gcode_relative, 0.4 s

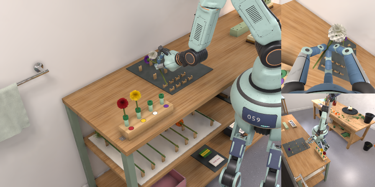R 59 -481 189, -23 -85 -48, -97 26 0, 4, tips 0 -13 147, 7 5 146, -6 5 147. Base. Camera 1223 198 1001, -67 -46 -59, -51 86 -10

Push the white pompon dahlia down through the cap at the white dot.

G91 G1 X96.8 Y25.7 Z26.1 A-19.7 B7.1 C3.0 S0.0
